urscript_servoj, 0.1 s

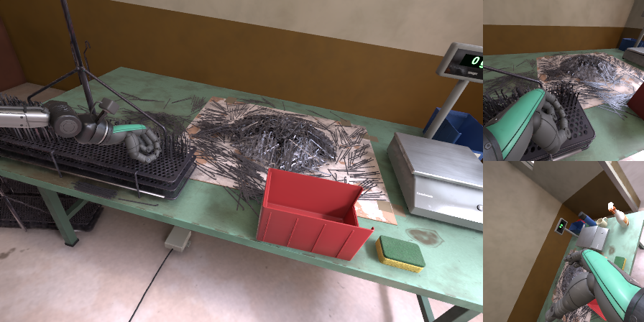R joints 22 62 47 144 68 -89 133, 401 -315 584, 81 59 -6, 54 -78 -31, 96, tips 15 -12 123, 21 106 124, 4 106 125, -13 107 122, -28 104 102. L joints 72 58 -86 91 77 -20 49, 598 170 111, 4 -61 -79, -100 -4 -2, 0, tips 18 -38 106, 19 -51 108, 6 -43 70, -10 -40 63, -21 -40 56. Torso joints 227. Camera 120 -131 537, 79 13 -60, 24 -96 11
servoj([0.3830, 1.0845, 0.8167, 2.5095, 1.1863, -1.5596, 2.3295]) # right
rq_move(0) # right
set_thumb([0.015, -0.012, 0.123]) # right
set_index([0.021, 0.106, 0.124]) # right
set_middle([0.004, 0.106, 0.125]) # right
set_ring([-0.013, 0.107, 0.122]) # right
set_little([-0.028, 0.104, 0.102]) # right
servoj([1.2579, 1.0045, -1.5065, 1.5872, 1.3398, -0.3487, 0.8588]) # left
rq_move(255) # left
set_thumb([0.018, -0.038, 0.106]) # left
set_index([0.019, -0.051, 0.108]) # left
set_middle([0.006, -0.043, 0.070]) # left
set_ring([-0.010, -0.040, 0.063]) # left
set_little([-0.021, -0.040, 0.056]) # left
set_torso([0.227])

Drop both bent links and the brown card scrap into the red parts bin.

servoj([1.2938, 1.0376, -1.4786, 1.6422, 1.3415, -0.4100, 0.8817]) # left
set_thumb([0.018, -0.041, 0.105]) # left
set_index([0.020, -0.049, 0.107]) # left
set_middle([0.006, -0.044, 0.069]) # left
set_ring([-0.010, -0.041, 0.061]) # left
